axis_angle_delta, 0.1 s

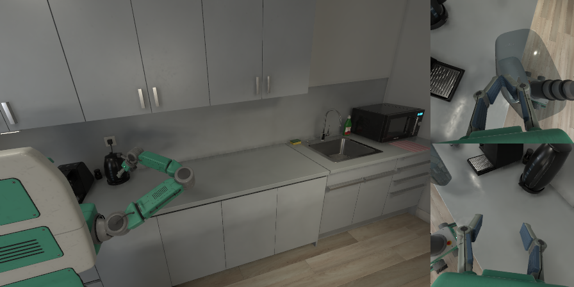R 457 -270 255, 50 50 -71, 71 -71 0, 69. L 413 115 217, 12 -61 -78, -87 -45 21, 4. Base. Camera -825 -553 876, 90 -23 -37, -28 -96 -7

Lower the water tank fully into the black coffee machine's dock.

right position: 0.0 0.0 0.0; rotation: 0.99 -0.11 0.08 0.1
left position: 0.0 0.1 0.2; rotation: -0.80 0.61 0.03 0.5; gripper: 0.0
base: 0.0 4.0 0.0
